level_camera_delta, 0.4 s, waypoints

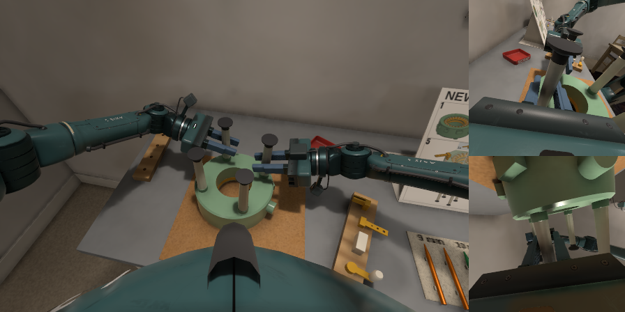R 59 428 353, -95 26 20, -21 1 -98, 26. L -4 427 404, 94 27 -21, -22 -1 -98, 25. Base. Head 0 49. Camera 552, 0 75 66, 100 0 0

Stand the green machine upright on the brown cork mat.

R500494500500499500474 L500494500500500499476 B500500500
